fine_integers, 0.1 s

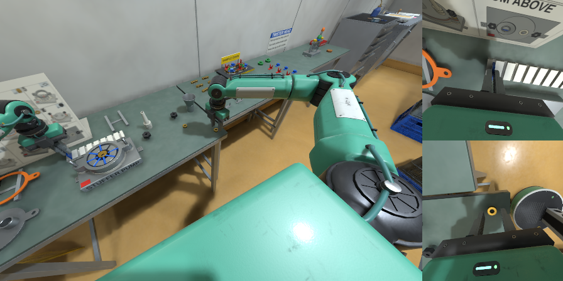R 553 -299 31, 0 0 -100, -97 -24 0, 38. L 713 337 43, 0 0 -100, 15 -99 0, 5. Base. Camera 123 -37 525, 56 -31 -77, -48 -88 0
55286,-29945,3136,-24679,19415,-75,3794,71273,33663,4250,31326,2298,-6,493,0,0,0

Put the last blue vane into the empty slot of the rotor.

55296,-29952,3127,-24677,19414,-73,3794,71249,33619,5043,31320,2294,3,0,-10,0,0
